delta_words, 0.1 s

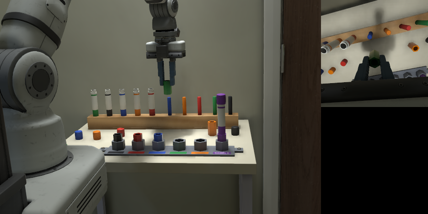R 10 195 1182, 0 100 0, 95 0 -30, 21. Base. Camera 353, -1 23 97, 100 5 0

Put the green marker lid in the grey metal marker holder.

R right 6 down 10 near 55 ccw 2 close 5 B500500500
